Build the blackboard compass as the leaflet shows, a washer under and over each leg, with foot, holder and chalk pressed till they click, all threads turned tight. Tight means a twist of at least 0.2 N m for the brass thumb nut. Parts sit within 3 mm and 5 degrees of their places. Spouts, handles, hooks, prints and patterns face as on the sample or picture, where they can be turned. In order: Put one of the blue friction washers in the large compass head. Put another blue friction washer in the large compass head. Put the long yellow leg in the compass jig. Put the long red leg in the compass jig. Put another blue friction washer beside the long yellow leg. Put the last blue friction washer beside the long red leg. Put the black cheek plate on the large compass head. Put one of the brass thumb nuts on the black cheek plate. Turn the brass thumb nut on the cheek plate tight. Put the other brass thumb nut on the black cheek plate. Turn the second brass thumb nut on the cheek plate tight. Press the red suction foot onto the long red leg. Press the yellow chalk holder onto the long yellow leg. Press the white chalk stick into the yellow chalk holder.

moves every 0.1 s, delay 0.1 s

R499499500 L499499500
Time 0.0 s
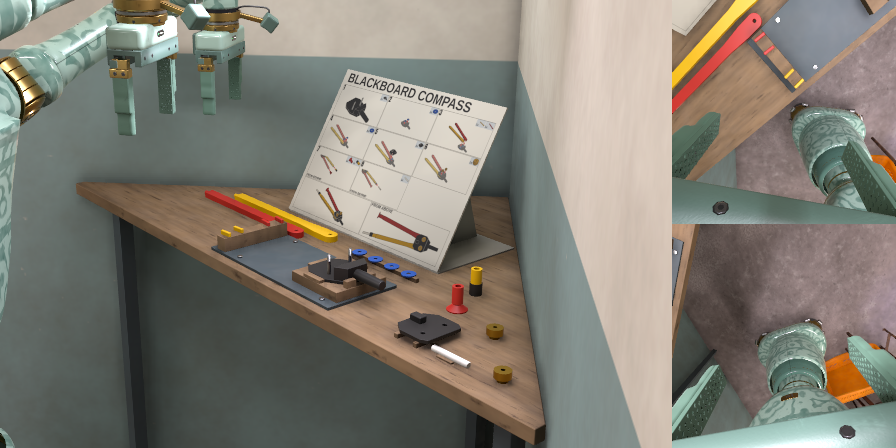C519 R440577577500600501472501404110e393540524 L453597681500600501472501404110e408565733

R499497500 L499497500
R498490500e496490502 L498490500e496488500
R497482500500500499500e493481503 L498482500500500499500e493477499
R497474501e492476505 L497474500e492471498
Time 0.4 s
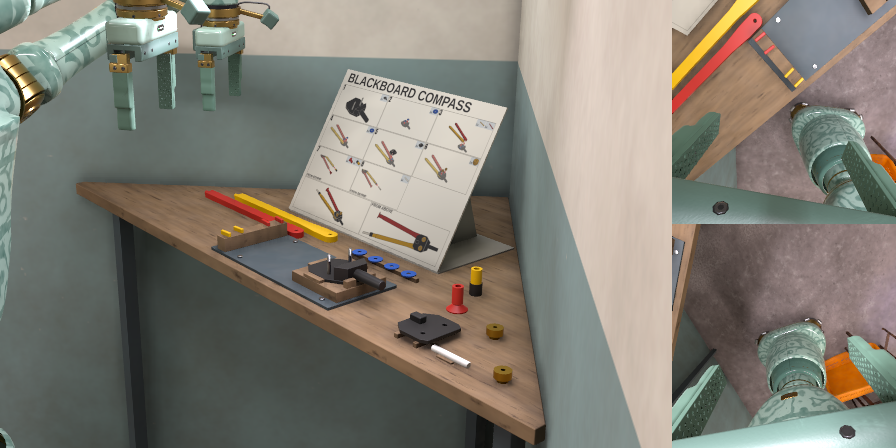C519 R439574577500600501472501404110e392539524 L453594681500600501472501404110e407563733

R498472500e493475508 L498472501e494471497
R500476500e494477507 L500476501e495473497
R500480500e495479506 L500479500e496475497
R500481500e495480505 L500480500e496477498
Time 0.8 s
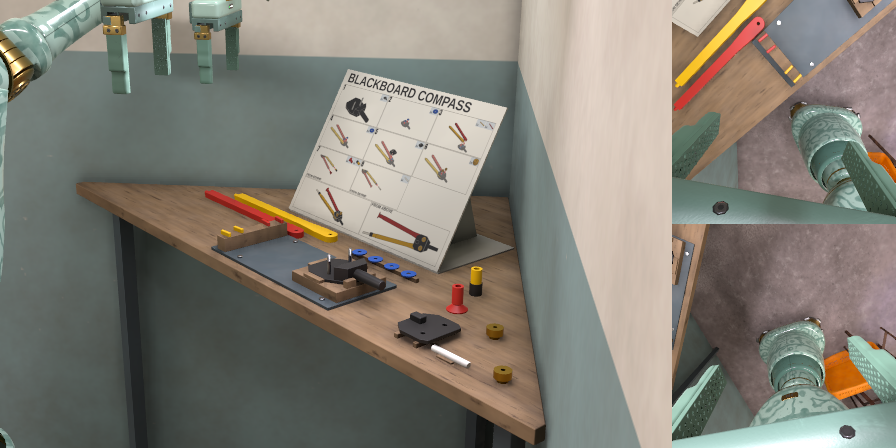C519 R439563577501600501472501404110e389528527 L452583681501600501472501404110e404551732

R500481500e496480505 L500480500e497478498
R500480500e496480505 L500481500e497477497
R500481500e497481505 L501482500e497477497
R501487499500500501500e498484503 L501486500500500500500e497480498
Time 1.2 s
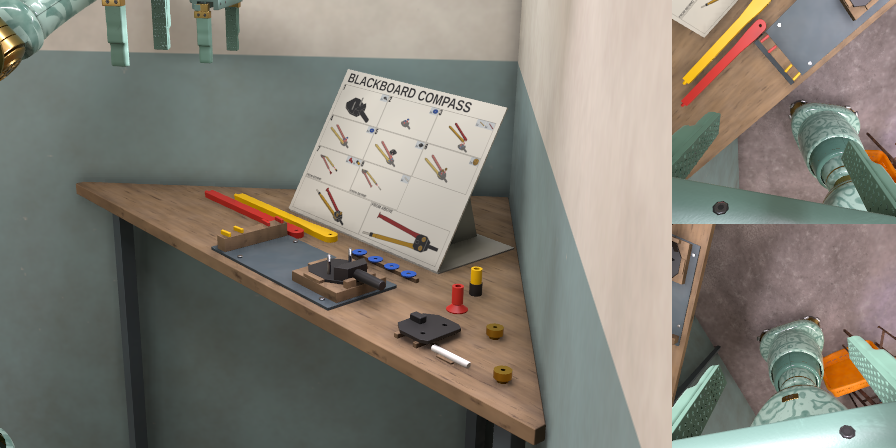C519 R439555577501600501473501404110e387519529 L452575681501600501472501404110e403541730

R501494499e500489501 Le499487499
R501499500
hold
L500499500
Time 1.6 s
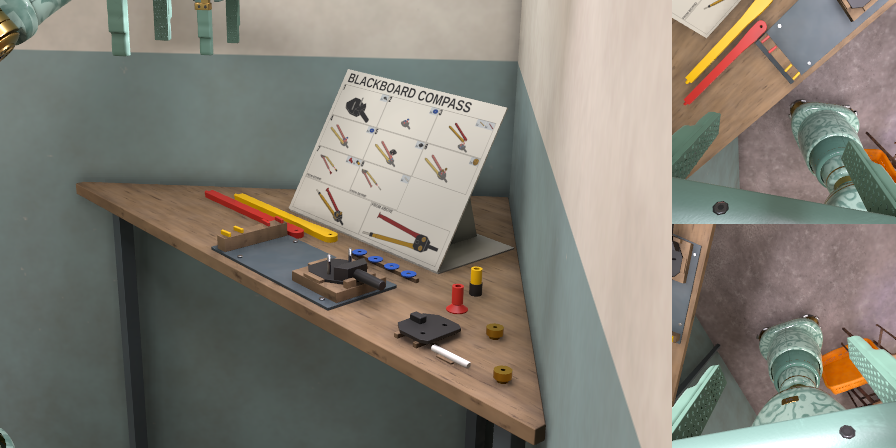C519 R440553577500600501473501404110e387514530 L453572681500600501472501404110e402535730

hold
hold
B501499500
B502498502
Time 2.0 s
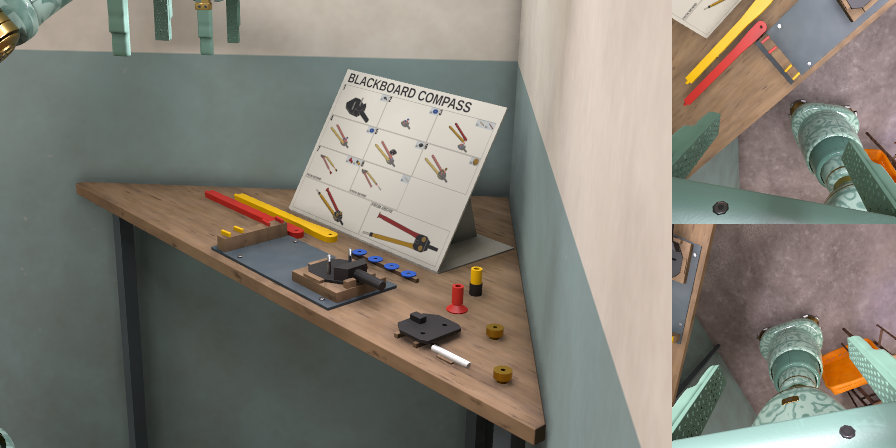C519 R440552577500600501472501404110e387514530 L453572681501600501472501404110e402535730

B504496503
B507494504
B509492505
B511490507
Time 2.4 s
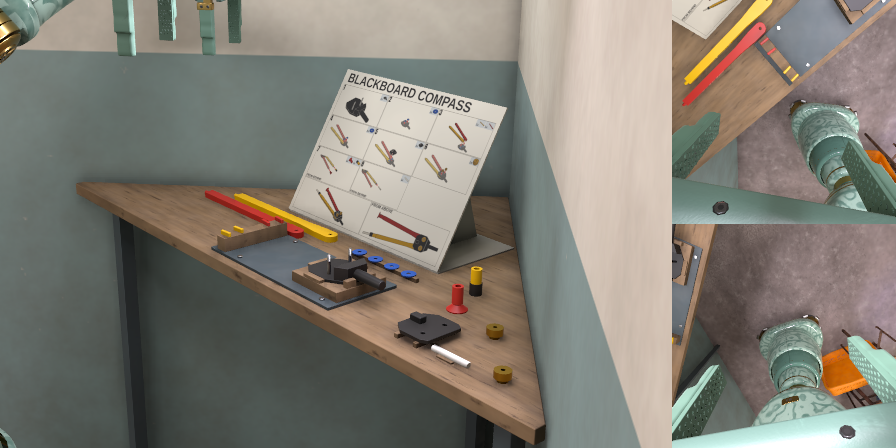C519 R442552575500600501473501404110e389514528 L454572680501600501473501404110e403535729

B512489508
B514487509
B516485510
B518484511
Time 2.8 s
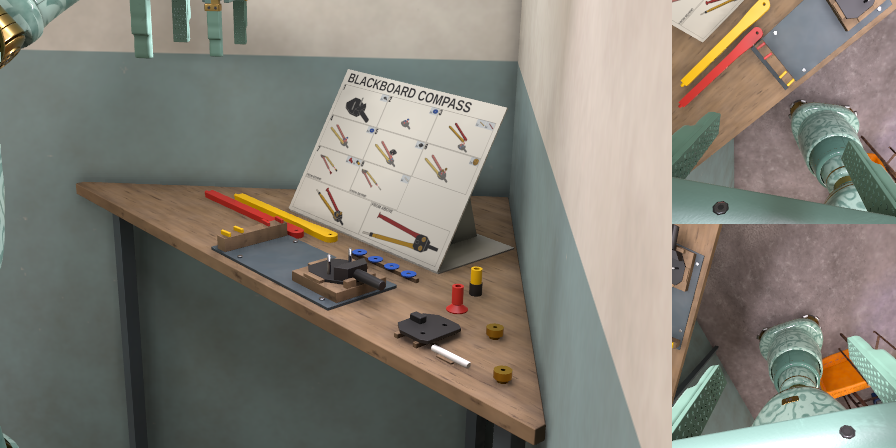C519 R447552572500600501476501403110e395514524 L457572677501600501475501403110e404535725

B519483512
B520482513
B522480514
B524479515
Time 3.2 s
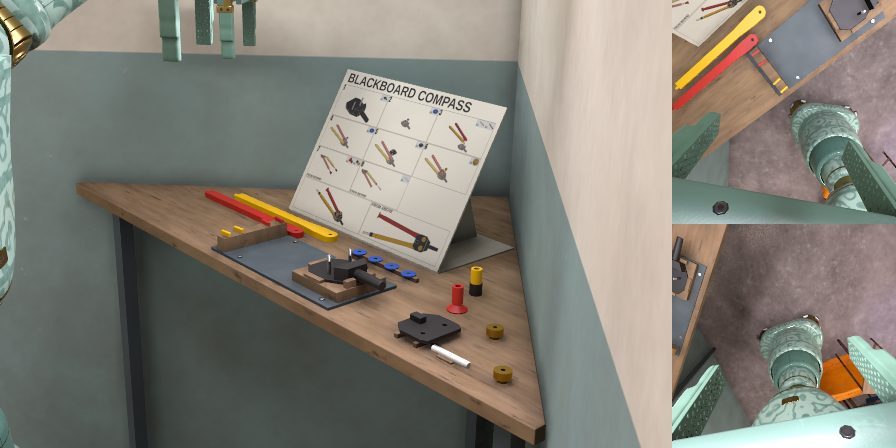C519 R456552568500600501480501402110e405514518 L462572672501600501479501402110e407535719

B525478515
B525477515
B526476516
B526476517
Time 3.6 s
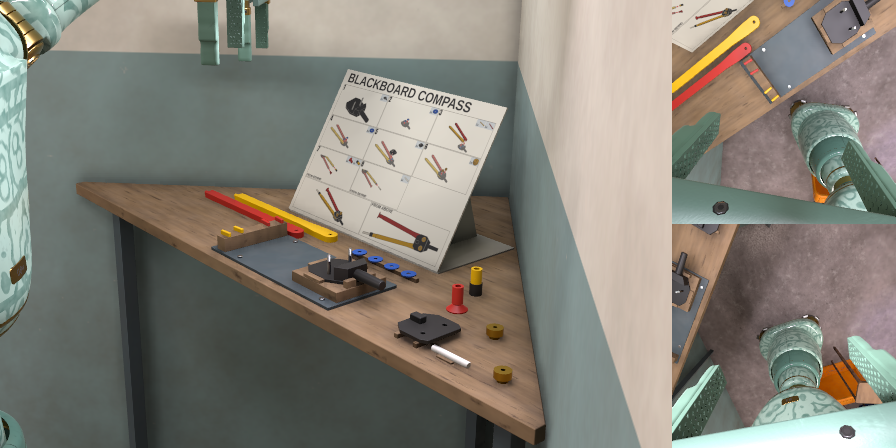C519 R468552562500600501484501401110e419514510 L468572667500600501484501401110e411535711

B527476517
B528476517
B528475517
B527475518
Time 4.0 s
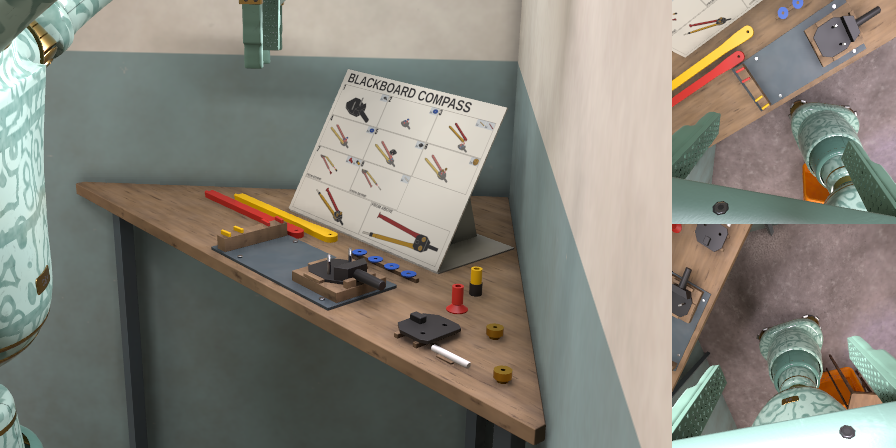C519 R480552557500600501489501401110e434514503 L476572662500600501489501401110e416535703

B527475518
B527476517
B527476516
B526477516
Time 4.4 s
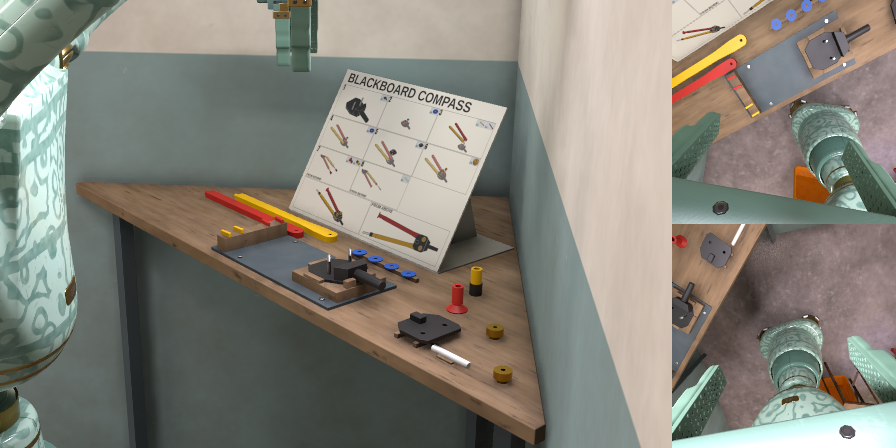C519 R495552552500600501495501400110e454514494 L484572656500600501495501400110e423535693

B526477516
B525478515
B523479515
B522480514
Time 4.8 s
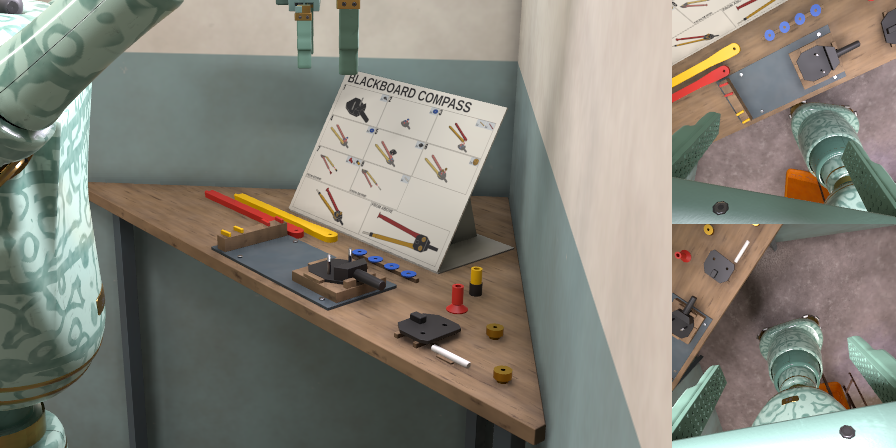C519 R505552549500600501499501400110e465514490 L490572653500600501499501400110e427535687

B521481513
B519483512
B517484511
B516485510
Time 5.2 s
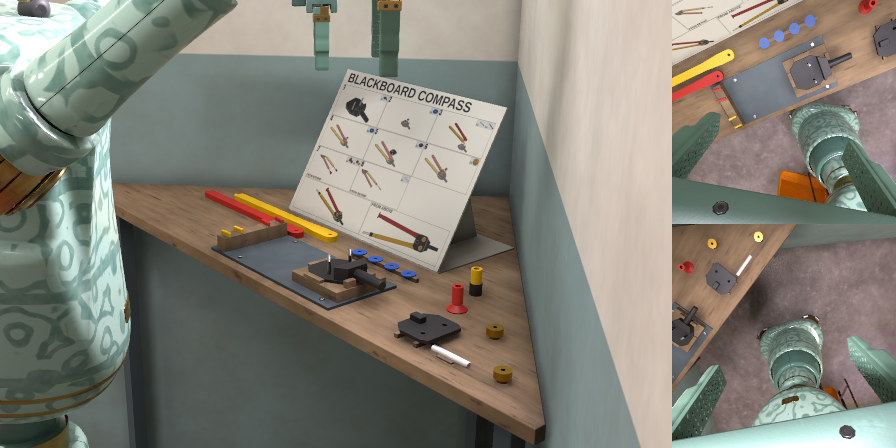C519 R515553546500600501503501400110e478514486 L496572649500600501503501400110e432535682

B515487509
B513489508
B511490507
B509492506
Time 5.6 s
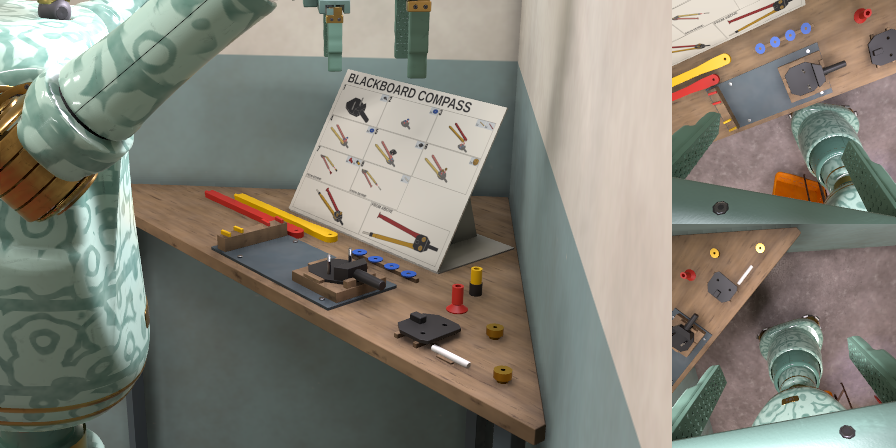C519 R522552545500600501506501400110e487514484 L500572647500600501505501400110e435535678

B507494504
B504495503
B502497502
hold
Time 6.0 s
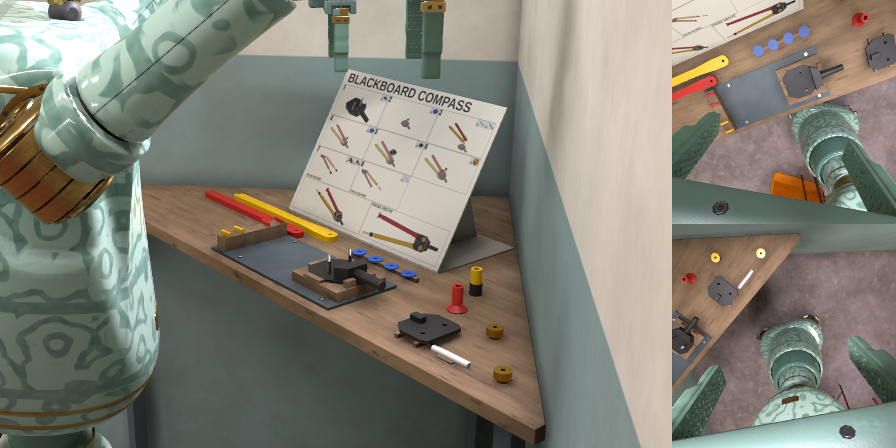C519 R525553544500600501507501400110e491514482 L502572647500600501507501400110e437535676

hold
hold
hold
hold
L500507502500503500460
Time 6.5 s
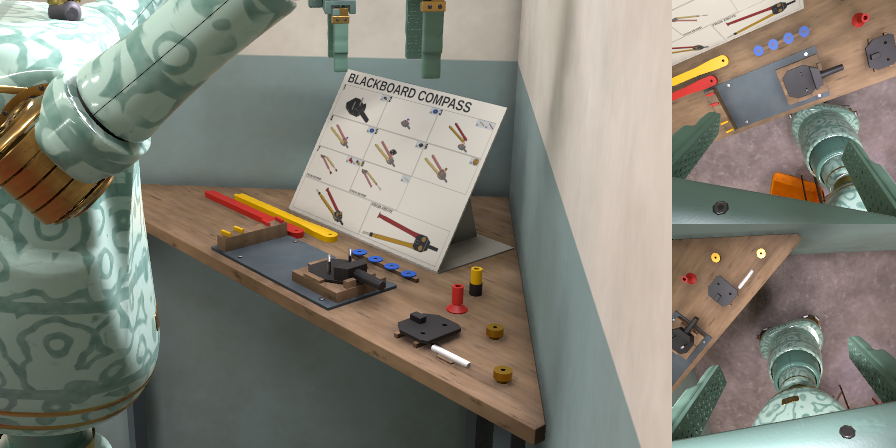C519 R525552544500600501507501400110e491514482 L502572647500600501507501400110e437535676

L502516505500507500460
L504531510500512500460
L506544514500517500460
L507554517500521500468
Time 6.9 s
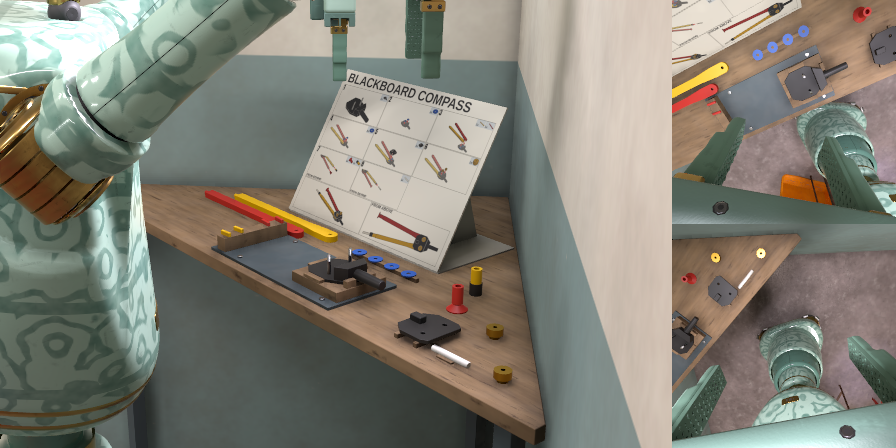C519 R525552544500600501507501400110e491514482 L503580649500600501496501400068e437540677

L508558519500524500500
L508560519500525499500
L508560519500524499500
L508560520501524500500
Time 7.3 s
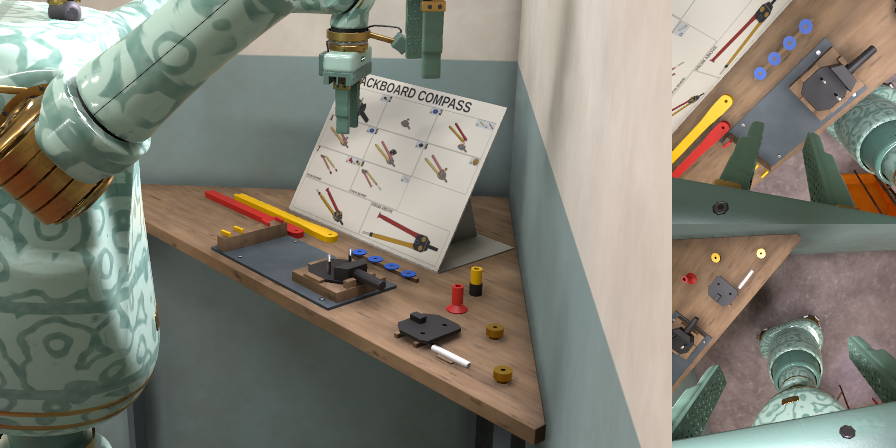C519 R525552544500600501507501400110e491514482 L507608657500600500459500409036e438557681

L509560520501525500500
L509559518500525499500
L507557517500523499500
L505550513501515499500
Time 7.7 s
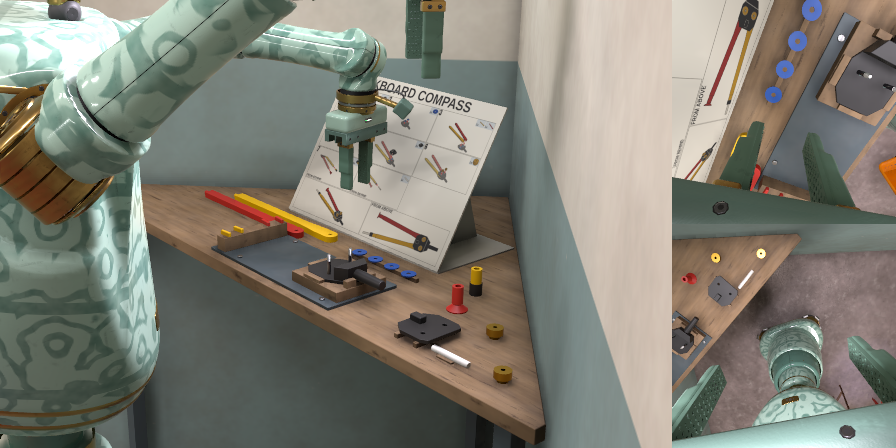C519 R525552544500600501507501400110e491514482 L511631664499600500432499427036e440566681

L503542507501507499500e507514496
L502531502500503499500
L501520500
L500510500
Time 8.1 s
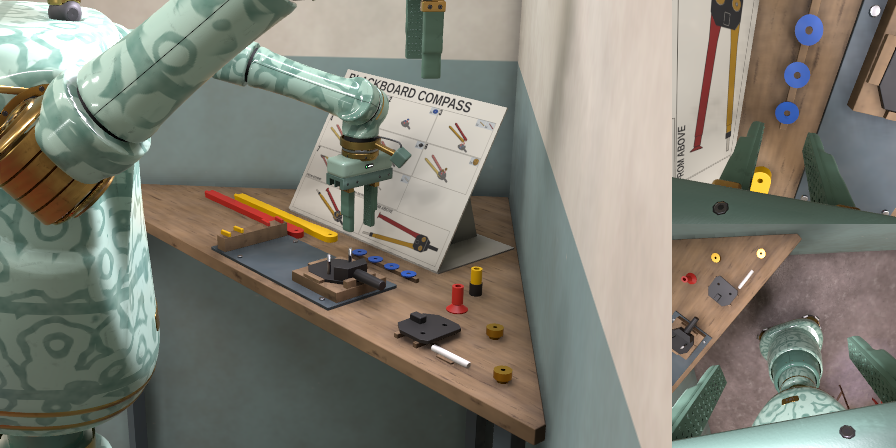C519 R525552544500600501507501400110e491514482 L512651668499600500421499438036e444574679

hold
hold
L499499500
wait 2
L499499500
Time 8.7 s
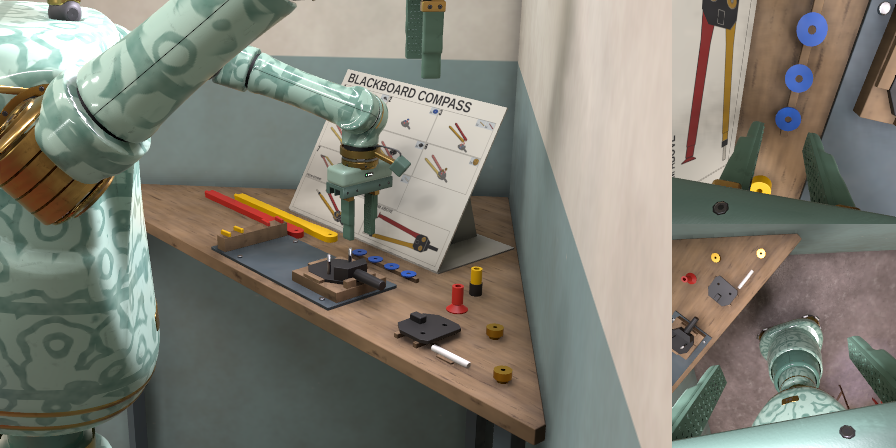C519 R525552544500600501507501400110e491514482 L512652668500600500422500438036e444574679

hold
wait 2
L500507497
L500514494500499500500
L500516495
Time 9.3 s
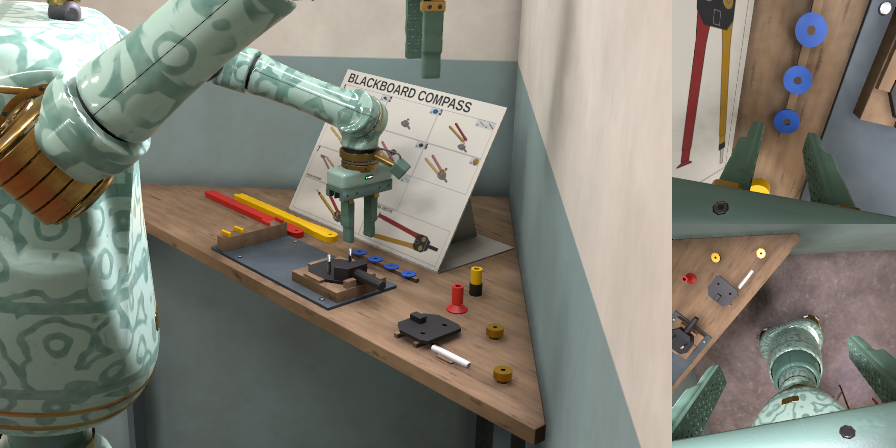C519 R525552544500600501507501400110e491514482 L512654667500600500422500438036e444574678

L501514498
L500509499
hold
hold
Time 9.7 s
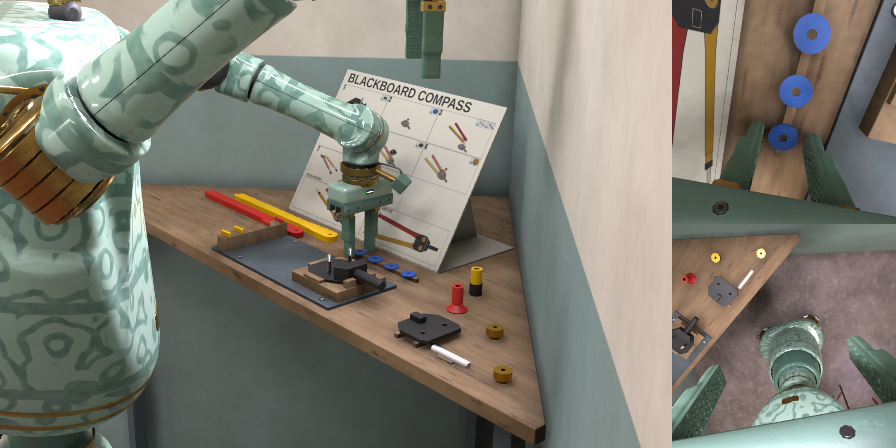C519 R525552544500600501507501400110e491514482 L512659666500600500422500437036e446577677

hold
L500499500501500500481
hold
hold
hold
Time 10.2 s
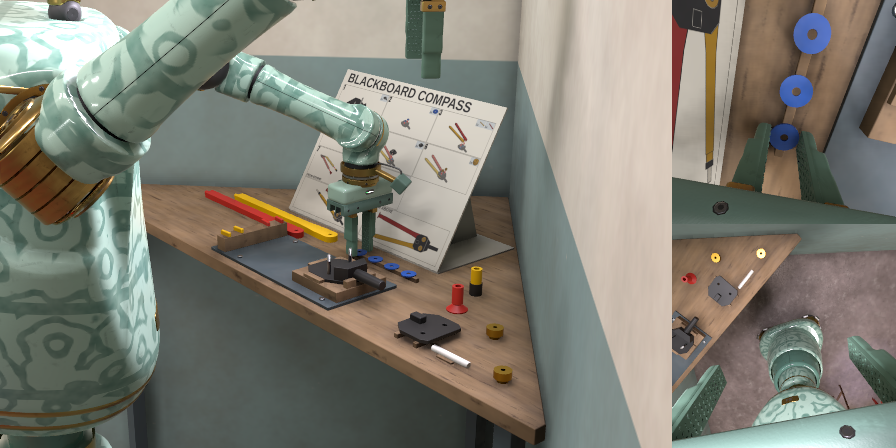C519 R525552544500600501507501400110e491514482 L513659666500600500422500437025e446577677

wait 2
L499493500
L499485500
L500474500
L500467497499500500500
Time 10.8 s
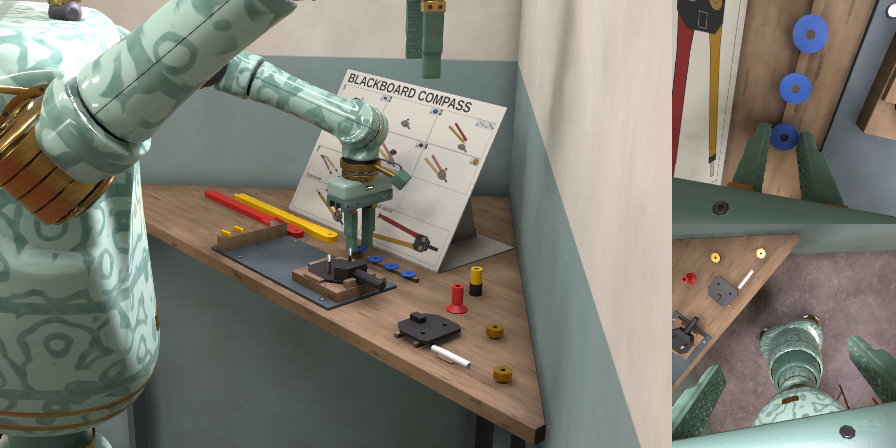C519 R525552544500600501507501400110e491514482 L512656666500600500422500437024e445576678

L498467488
L496472477
L495483461
L493493449e510493496
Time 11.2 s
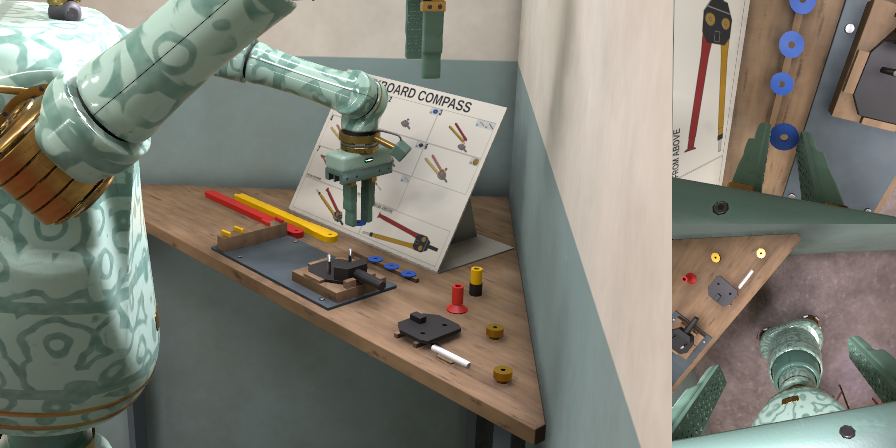C519 R525552544500600501507501400110e491514482 L512643661500600500422500437024e443571679

L493499448
L493501454
L495505468
L497507482
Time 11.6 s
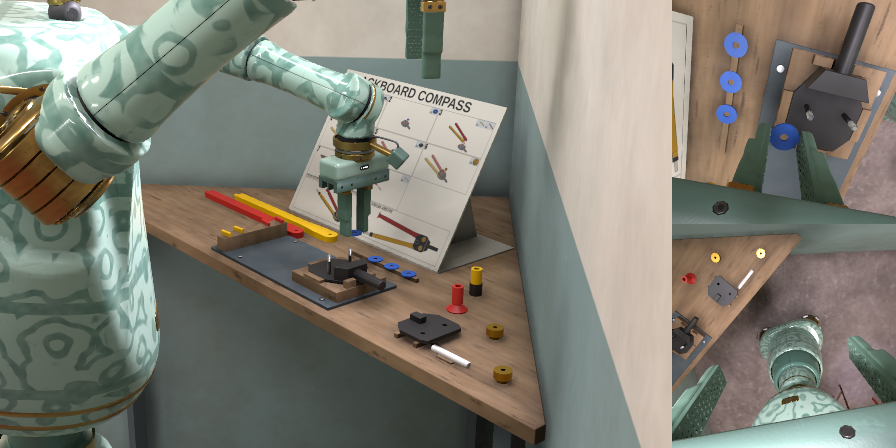C519 R525552544500600501507501400110e491514482 L509641641500600500422500437024e448569677

L499505492
hold
hold
hold
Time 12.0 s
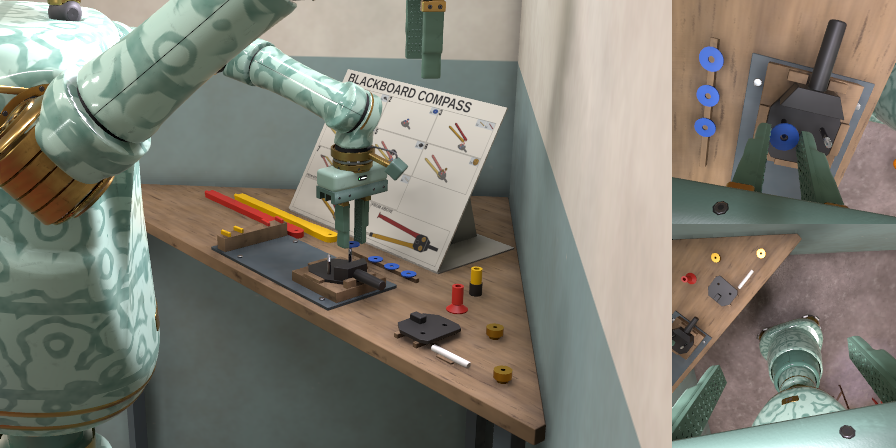C519 R525552544500600501507501400110e491514482 L508643636500600500422500437024e450570676

L499500501
L498502501
L497504501
L498505500
L499505500
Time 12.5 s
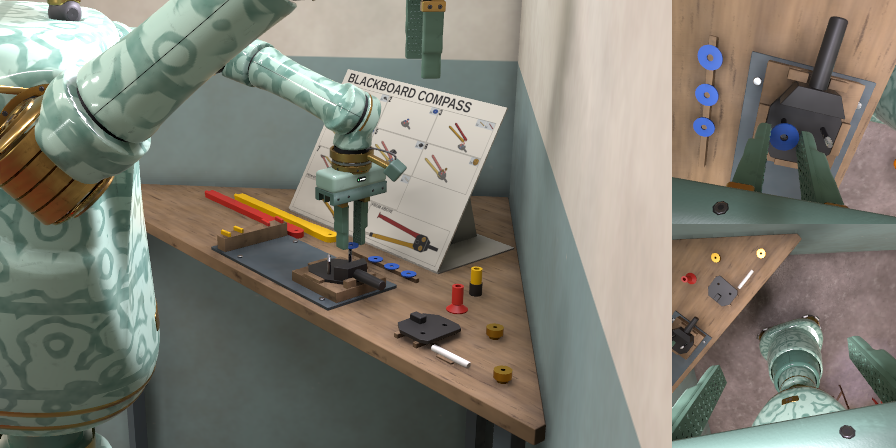C519 R525552544500600501507501400110e491514482 L507644636500600500422500437024e449570676

L500506500
L500506500
L500505500
L500503500
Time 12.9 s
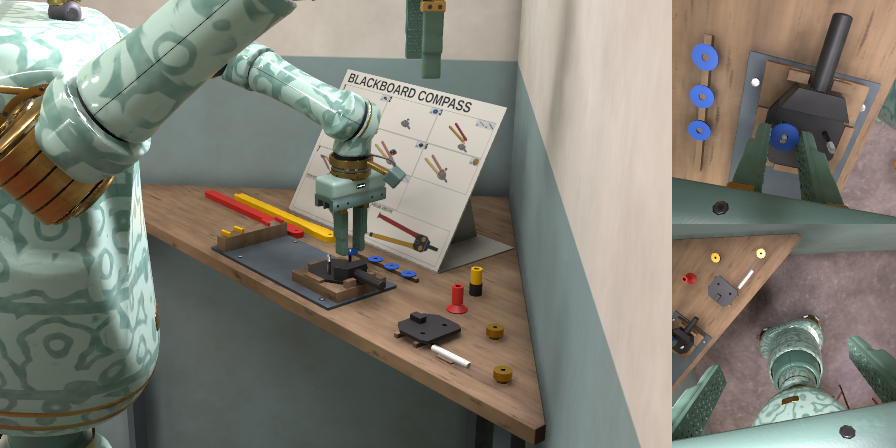C519 R525552544500600501507501400110e491514482 L507647636500600500422500437024e449572676

L500502500
L499501500
hold
L499501500
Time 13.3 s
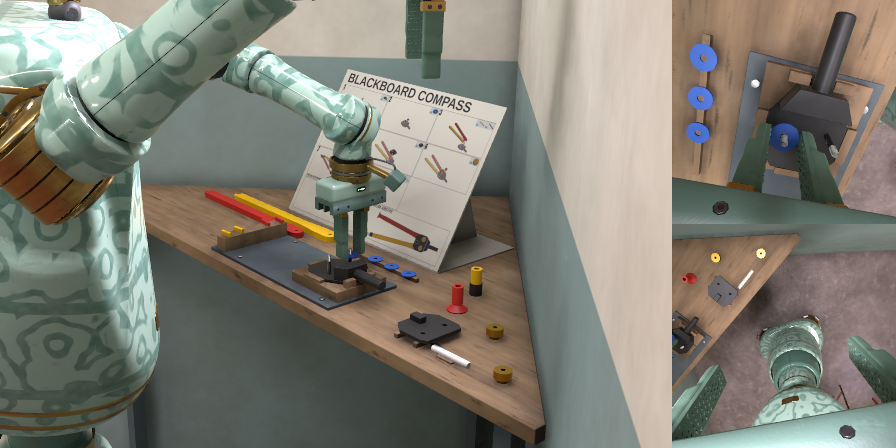C519 R525552544500600501507501400110e491514482 L507648636500600500422500437024e450572676

L499501499
L499502499
L500503500
L500505500
